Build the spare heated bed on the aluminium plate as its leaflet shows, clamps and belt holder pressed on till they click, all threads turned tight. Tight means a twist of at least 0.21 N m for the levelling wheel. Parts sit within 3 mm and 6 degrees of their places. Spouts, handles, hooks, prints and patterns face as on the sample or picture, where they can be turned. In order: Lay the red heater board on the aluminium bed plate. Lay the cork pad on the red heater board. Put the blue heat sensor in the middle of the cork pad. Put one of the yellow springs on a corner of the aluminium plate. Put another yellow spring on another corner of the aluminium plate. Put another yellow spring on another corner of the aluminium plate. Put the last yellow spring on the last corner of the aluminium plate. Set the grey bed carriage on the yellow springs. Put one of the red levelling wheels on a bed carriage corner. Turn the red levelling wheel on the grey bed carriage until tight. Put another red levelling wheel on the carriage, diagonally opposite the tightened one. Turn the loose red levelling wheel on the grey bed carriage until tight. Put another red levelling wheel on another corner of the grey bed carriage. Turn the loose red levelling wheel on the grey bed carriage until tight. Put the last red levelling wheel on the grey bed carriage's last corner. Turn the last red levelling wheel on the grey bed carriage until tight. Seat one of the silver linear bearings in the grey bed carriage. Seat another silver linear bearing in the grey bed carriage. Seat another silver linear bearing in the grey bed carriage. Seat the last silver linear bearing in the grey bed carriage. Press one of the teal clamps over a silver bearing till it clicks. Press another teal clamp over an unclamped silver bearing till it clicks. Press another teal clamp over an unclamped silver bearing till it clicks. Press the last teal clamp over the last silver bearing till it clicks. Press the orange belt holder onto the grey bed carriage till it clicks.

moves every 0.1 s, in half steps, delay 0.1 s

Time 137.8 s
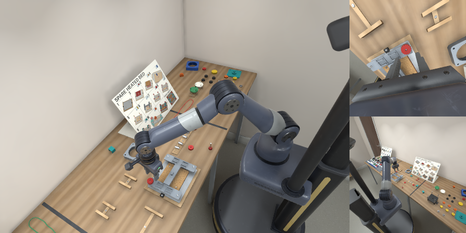C544 R464716376500600500420500560043e538620393

R575496582500408500500
R575498582502408499500
R575498582502406499500
R575498582502406499500
R575498582502406499500
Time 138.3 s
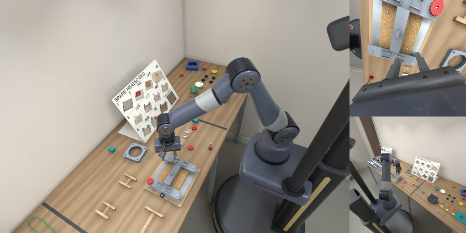C544 R483715398500600500402500482043e552606404

R575500584502406499500
R574506580502410499500
R570512575502414499500
R554526560502430499500
R538538544502450499500
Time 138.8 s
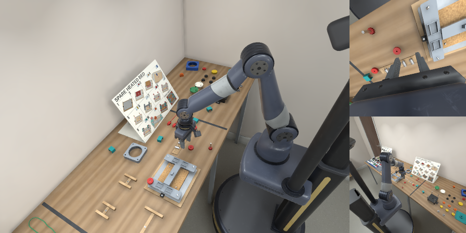C544 R503716419499600500449499414043e564599413

R520542523502474499500
R507536508
R503520501
R502506499
R500498500500500500500
